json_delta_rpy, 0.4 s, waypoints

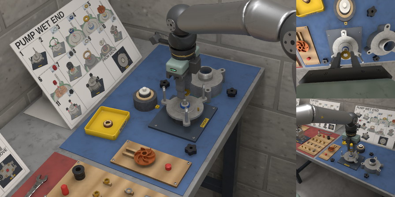R 506 -244 970, 0 0 -100, -1 -100 0, 30. Camera 71 607 1714, 43 -65 -62, -87 -49 -8

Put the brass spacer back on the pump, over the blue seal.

{"arm": {"position": {"x": 0.5, "y": 0.8, "z": -23.6}, "grip": 0.00}}
